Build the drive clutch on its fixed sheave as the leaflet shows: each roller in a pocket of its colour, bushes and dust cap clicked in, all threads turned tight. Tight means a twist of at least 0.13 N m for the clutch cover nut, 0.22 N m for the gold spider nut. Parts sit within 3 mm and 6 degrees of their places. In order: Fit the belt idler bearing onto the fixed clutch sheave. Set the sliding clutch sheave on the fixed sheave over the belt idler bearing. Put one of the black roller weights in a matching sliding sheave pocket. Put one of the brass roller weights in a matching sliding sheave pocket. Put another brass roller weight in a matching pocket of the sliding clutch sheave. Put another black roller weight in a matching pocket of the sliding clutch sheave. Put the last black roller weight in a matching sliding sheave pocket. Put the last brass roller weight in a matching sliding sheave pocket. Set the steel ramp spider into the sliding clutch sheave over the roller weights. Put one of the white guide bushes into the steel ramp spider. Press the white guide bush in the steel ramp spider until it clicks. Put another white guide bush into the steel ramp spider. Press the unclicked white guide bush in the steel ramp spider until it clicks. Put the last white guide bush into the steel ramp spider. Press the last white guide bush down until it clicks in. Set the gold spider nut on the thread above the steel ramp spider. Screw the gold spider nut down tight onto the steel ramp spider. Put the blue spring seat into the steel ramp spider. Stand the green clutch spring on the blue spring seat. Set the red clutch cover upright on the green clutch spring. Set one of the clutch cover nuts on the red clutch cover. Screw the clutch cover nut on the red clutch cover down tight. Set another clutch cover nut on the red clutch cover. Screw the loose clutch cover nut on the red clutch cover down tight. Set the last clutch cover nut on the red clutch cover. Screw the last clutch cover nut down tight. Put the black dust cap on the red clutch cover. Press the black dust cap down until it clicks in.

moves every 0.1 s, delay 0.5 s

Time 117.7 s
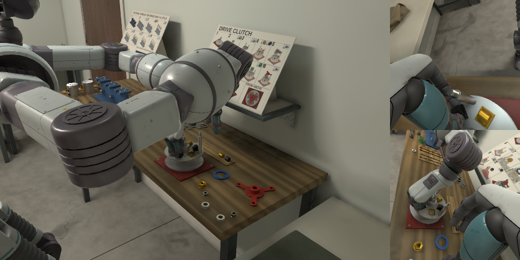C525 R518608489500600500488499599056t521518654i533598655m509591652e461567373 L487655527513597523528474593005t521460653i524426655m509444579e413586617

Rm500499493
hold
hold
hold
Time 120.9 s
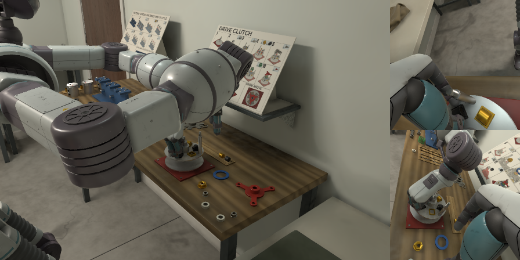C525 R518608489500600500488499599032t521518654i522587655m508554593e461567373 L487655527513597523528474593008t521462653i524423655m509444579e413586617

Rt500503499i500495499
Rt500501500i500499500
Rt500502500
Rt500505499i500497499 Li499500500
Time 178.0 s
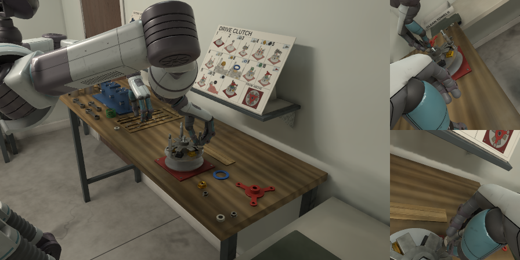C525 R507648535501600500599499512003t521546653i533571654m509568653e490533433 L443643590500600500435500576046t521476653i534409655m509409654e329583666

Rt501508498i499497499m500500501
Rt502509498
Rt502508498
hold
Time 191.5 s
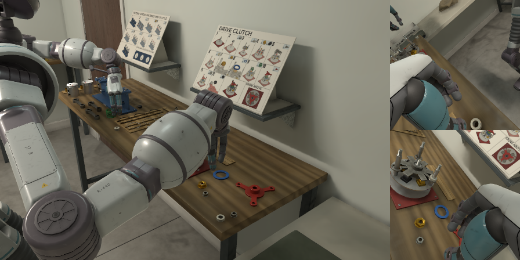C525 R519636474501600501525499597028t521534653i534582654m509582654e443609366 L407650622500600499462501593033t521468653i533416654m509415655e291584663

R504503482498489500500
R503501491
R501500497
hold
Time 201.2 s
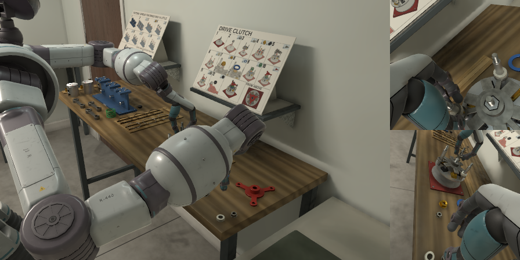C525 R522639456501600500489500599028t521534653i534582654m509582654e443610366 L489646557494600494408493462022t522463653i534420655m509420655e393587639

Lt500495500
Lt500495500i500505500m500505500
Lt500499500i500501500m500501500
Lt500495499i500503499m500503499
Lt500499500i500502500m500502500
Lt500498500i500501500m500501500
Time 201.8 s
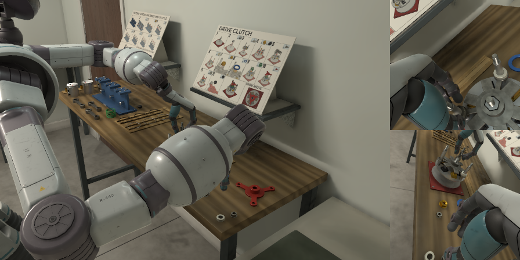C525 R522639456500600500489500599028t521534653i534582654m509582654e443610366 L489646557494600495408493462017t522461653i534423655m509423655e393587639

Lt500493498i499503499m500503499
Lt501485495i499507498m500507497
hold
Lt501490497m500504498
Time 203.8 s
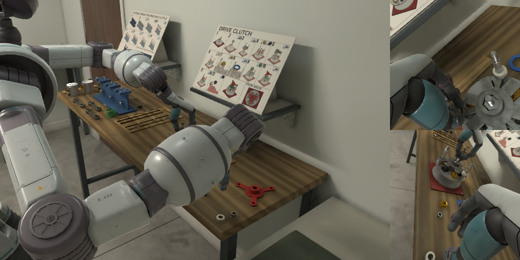C525 R522639456501600500489500599028t521534653i534582654m509582654e443610366 L490648557497600495408495462004t521456653i532433652m509431653e392589639

R504529502 L499492499m500499500
R503524502501499500500 L499481500t500501500i500499500m500499500e502486500
R500513500 L500466500t500501500i500499500m500498500e502477501
L498459502t500503500i500497500m500497500e500475502
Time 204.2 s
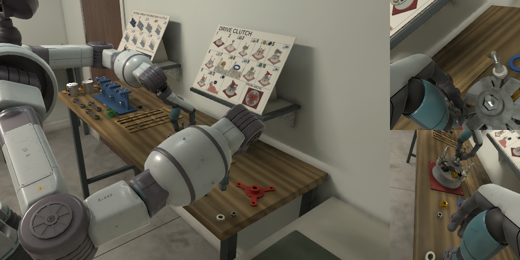C525 R522640456501600500489500599030t521533653i534583654m509583654e442610366 L490648557497600494408495462004t521456653i532433652m509431653e392589639

L492463512t500507500i500490501m500491500e490479509
L485472526501500500500t500508500i501488501m500490500e478484518
L479483539501500500500i501491502m500492501e467490525
L475489544501500500500m500496501e460493528
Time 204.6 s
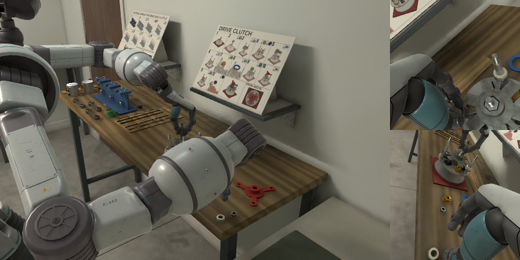C525 R523651457500600501487499599032t521532653i534584654m509584654e442612366 L490641557495600495408493462008t521458653i533431653m509429653e393584639

R500500501 L472493545501500500500i500498501m500498501e456496527
L470496543502500500500e454498526
L469499541502500499500e452499524
L469500541e451499522
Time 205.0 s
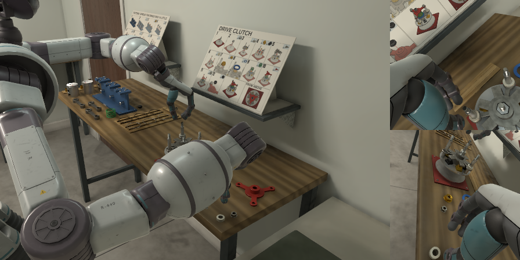C525 R523651456500600501487499599032t521532653i534584654m509584654e442613366 L484629565495600496408494462026t521466653i533420654m509419654e385577646

L469500541501500500500e451499519
L471500538501500500500e453500516
L477500530501500500500e463500511
R500500500 L484500521501500500500e473500507
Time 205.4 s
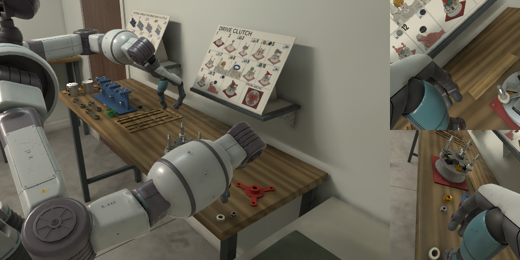C525 R523651457500600501487499599032t521532653i534584654m509584654e442612366 L472626583497600498407496462028t521467653i533418655m509418655e366576656

L492501511
hold
hold
hold
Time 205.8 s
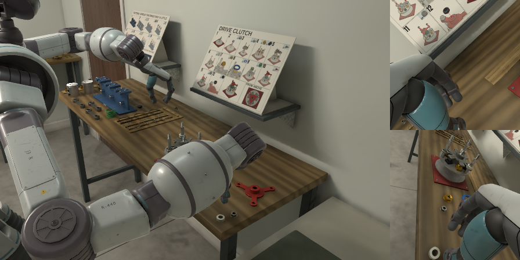C525 R523651457500600501487499599032t521532653i534584654m509584654e442612366 L462626597498600499407498462029t521467653i533418655m509418655e347576663

R499509500
R499520500
R499532500
R499537501
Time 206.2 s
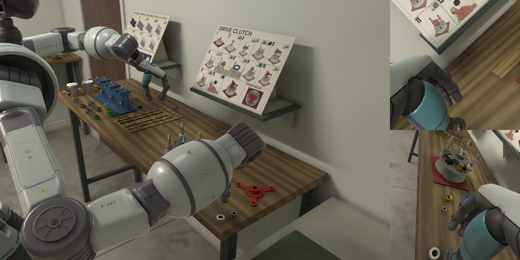C525 R523651457500600501487499599032t521532653i534584654m509584654e442612366 L459626601498600500407498462029t521467653i533418655m509418655e344576664

R499537501
R499531500e498506501
R500523500
R499517500
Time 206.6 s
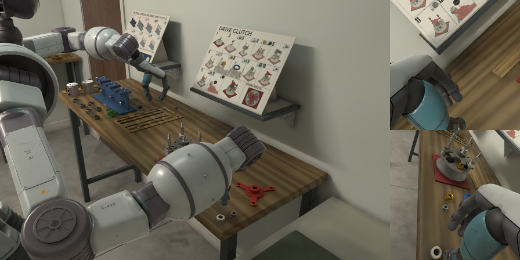C525 R523656457500600501487499599032t521532653i534584654m509584654e441614367 L459626601498600500407498462029t521467653i533418655m509418655e344576664

R500508500
hold
hold
hold
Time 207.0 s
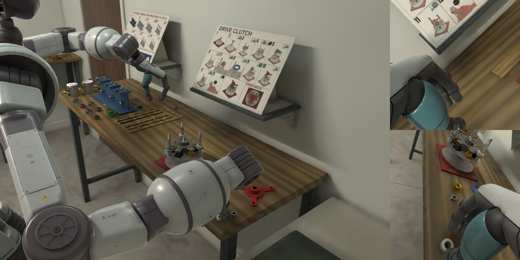C525 R523670457500600501487499599032t521532653i534584654m509584654e440617367 L459626601497600500407498462029t521467653i533418655m509418655e344576664

Rt500504500i499497500m500497500
R500500500t500506500i499495500m500495500
hold
Rt500505500i500495500m500495500
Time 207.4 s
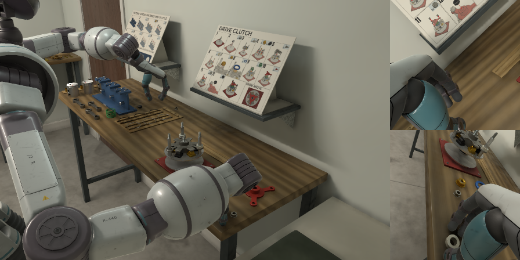C525 R523673457500600501487500599032t521532653i534584654m509584654e439618367 L459626601498600500407498462029t521467653i533418655m509418655e344576664

Rt500505500i500496500m500495500
Rt500502500i500498500m500495500
Rt500500499i500501500m500495500
R500500500t500504498i500498499m500499499
R500498500t501509498i500496499m500499499
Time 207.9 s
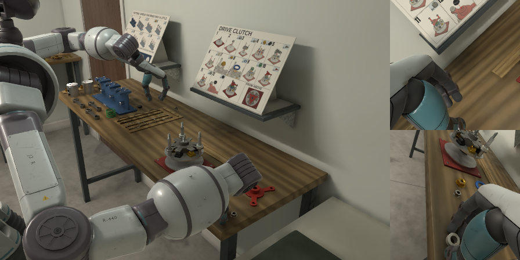C525 R523672457500600501487499599022t521537653i533579655m509579654e439618367 L459626601497600500407498462029t521467653i533418655m509418655e344576664

R499488501t501508499
R498477504t501508499m500498499
R491470516i499495499m500497499
R484469529t501508498
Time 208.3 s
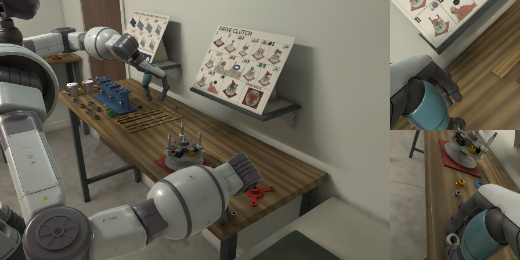C525 R523672457500600501487499599020t521537653i534578655m509575655e439618367 L459626601498600500407498462029t521467653i533418655m509418655e344576664

R478469538m500497499e510485500
R477469541t501509497i499494498
R476470542t501510497i499493498m500496498
R476470542t501511497
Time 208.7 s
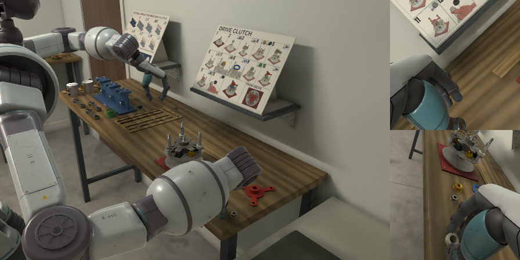C525 R520663461500600501487499599017t521540653i534578655m509575654e440616367 L459626601497600500407498462029t521467653i533418655m509418655e344576664

R476469542
R476470541i498493498e521464504
R478472538e522456505
R480474536e522444506
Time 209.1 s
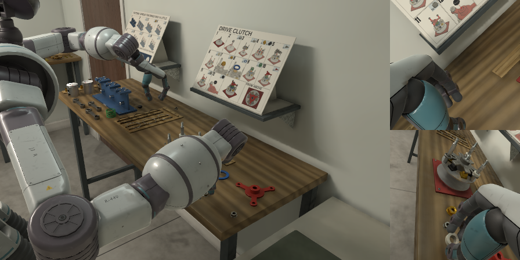C525 R512652475500600500487500599016t521540653i534578655m509575654e445609367 L459626601497600500407498462029t521467653i533418655m509418655e344576664

R482477532e520429508
R485482527e517423509
R486487524e514435514
R487489524e512448517
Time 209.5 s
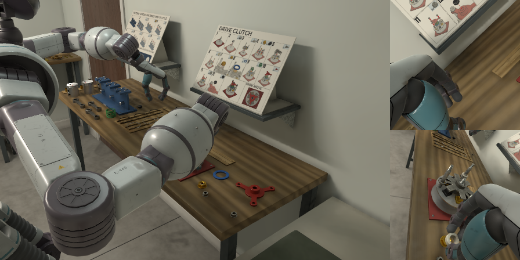C525 R502640492500600499487501599016t521540653i534578655m509575654e454594370 L459626601497600500407498462029t521467653i533418655m509418655e344576664

R484488531
R477492539
R472496546501500501500
R471501547
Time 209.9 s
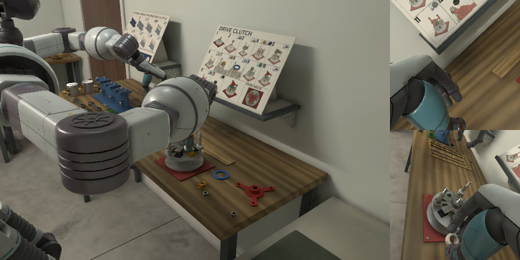C525 R495632505500600500488501599016t521540653i534578655m509575654e462564374 L459626601497600500407498462029t521467653i533418655m509418655e344577664

R476505539
R483505529
R491504516
hold
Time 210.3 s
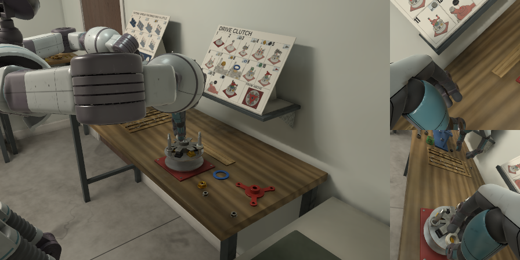C525 R487629518500600500488500599016t521540653i534578655m509575654e469540388 L459626601497600500407498462029t521467653i533418655m509418655e344576664

hold
R500500499
R500500500501500500500
hold
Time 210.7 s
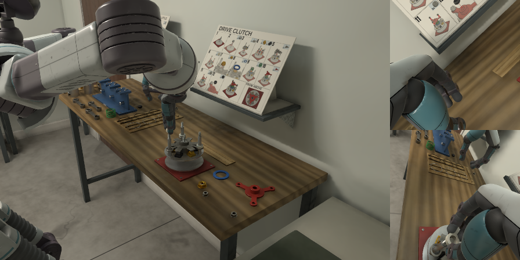C525 R479631532499600500488500599016t521540653i534578655m509575654e475528404 L459626602497600500407498462029t521467653i533418655m509418655e344576664

hold
R501504500501500500500
R502510500502500500500
R502516500502500500500
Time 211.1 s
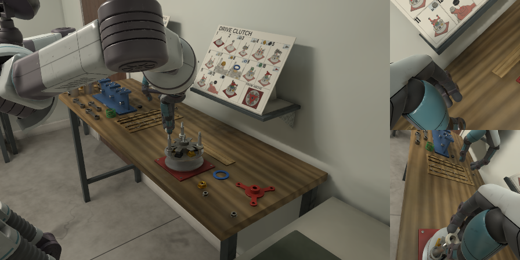C525 R479631531499600501488499599016t521540653i534578655m509575654e475528403 L459626601498600500407498462029t521467653i533418655m509418655e344576664

R501517500
R501515500e504498508
R500511500e503497507
R500507500e502499504
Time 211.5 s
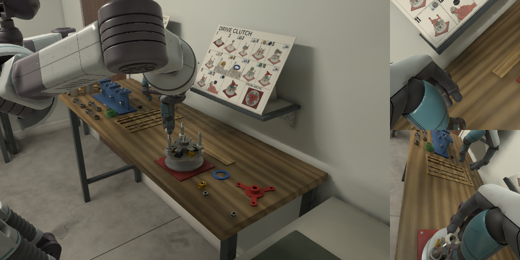C525 R479633532499600502488498599016t521540653i534578655m509575654e475530403 L459626601498600500407498462029t521467653i533418655m509418655e344576664

Re501500501
Ri499492497m500498499
hold
hold
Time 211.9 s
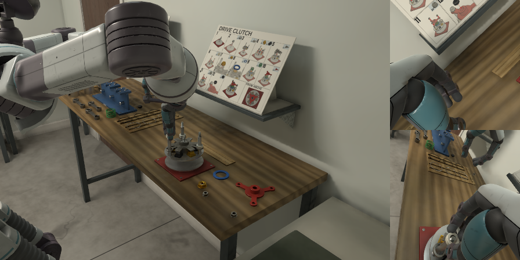C525 R479638532499600503488497599016t521540653i534578655m509575654e477530405 L459626601498600500407498462029t521467653i533418655m509418655e344576664

R500507501
R501517501
R501524500
R501524500
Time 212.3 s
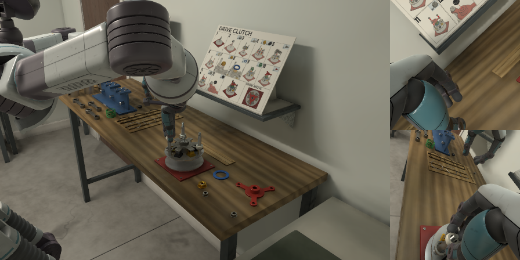C525 R479639531499600503488497599016t521540653i534578654m509575654e477530406 L459626601498600500407498462029t521467653i533418655m509418655e344576664

R501516500
hold
hold
hold
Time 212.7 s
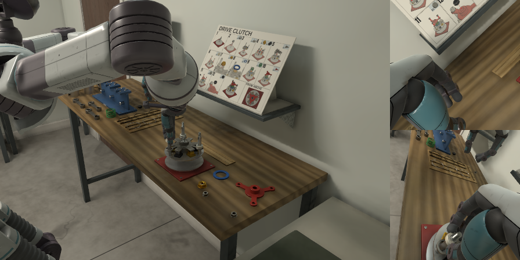C525 R479645531499600503488497599016t521540653i534578654m509575653e479531409 L459626601498600500407498462029t521467653i533418655m509418655e344576664

R501501501t502510498i499492498m500498500
Rt501504499i499497499m500499500
R501500501t500500499i500501500m500501500
Rt499500500
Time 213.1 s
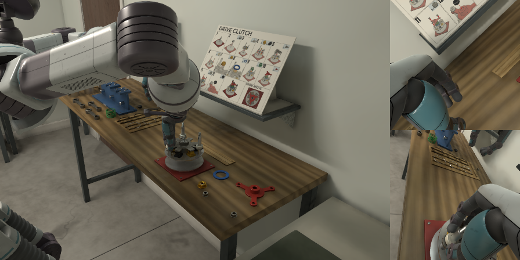C525 R479649531499600503488497599016t521540653i534578654m509574653e480532410 L459626601498600500407498462029t521467653i533418655m509418655e344576664

Rt499500500i500501500
Rt500499500i500501500m500502500
Ri500501500m500502500
Ri500501500
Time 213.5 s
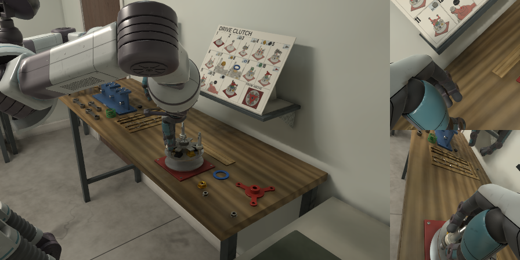C525 R479649531499600503488497599019t522538653i534579654m509575653e480532411 L459626601498600500407498462029t521467653i533418655m509418655e344576664

hold
R500498500
R500495500i500499500
R498493499
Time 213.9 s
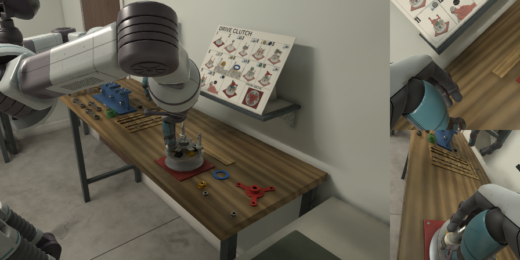C525 R480649532499600503488497599021t521537653i534581654m509577653e480532411 L459626601497600500407498462029t521467653i533418655m509418655e344576664

R496493499t500499500i500498500m500501500
R496495499i500499500m500502500
Ri499500500m500502501
Rm500502501
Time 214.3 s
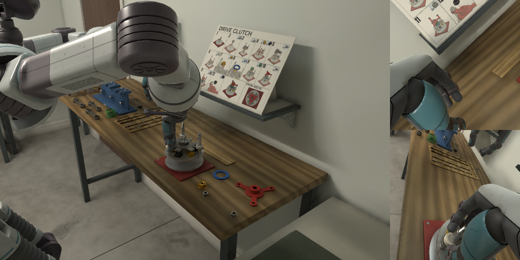C525 R480648532499600503488497599022t522537653i534581654m509577653e480532410 L459626601497600500407498462029t521467653i533418655m509418655e344576664

hold
hold
Rt500504500i500496500m500496500
Rt500505500m500495500
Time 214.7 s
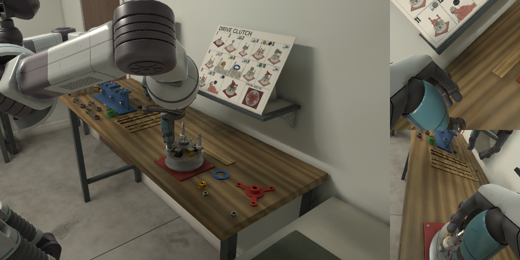C525 R478646531500600503488497599023t521536653i534580654m509579654e479531409 L459626601498600500407498462029t521467653i533418655m509418655e344576664

Ri500496500m500495500
Rt500504500i500495500m500495500
Rt500504500
Rt500502500i500499500m500499500
Rt500499500i500499500m500499500
Rt500501500i500499500
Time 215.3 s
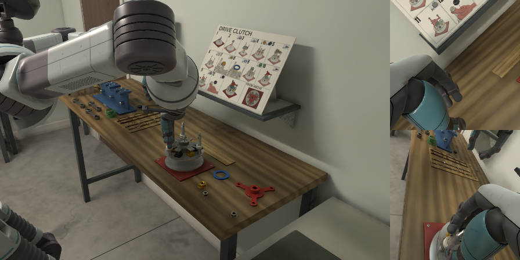C525 R478646531499600503488497599016t521540653i533576654m509576654e479531409 L459626601498600500407498462029t521467653i533418655m509418655e344576664

Rt500507498i500496499m500496499
R500501500t501514496i499493498m500494497
R500503500t499500500i500501500m500501500
R500505500t499498501i500501501
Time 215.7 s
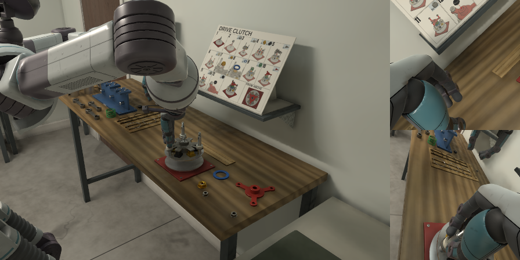C525 R478646531499600503488497599010t522543653i533573655m509572654e479531409 L459626601497600500407498462029t521467653i533418655m509418655e344576664

R500507500
R501509500m500502501
R500510500
R500512499m501504503
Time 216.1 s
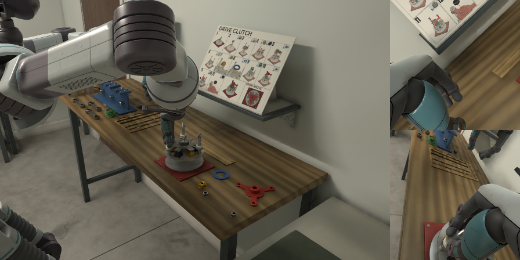C525 R478646531499600503488497599005t522545653i533571654m509570654e479531409 L459626601498600500407498462029t521467653i533418655m509418655e344576664

R500515499t501501500
R500516500t501503499i500500499m501506504
R500516499t502504499m501508505
Rt502506499m501509506
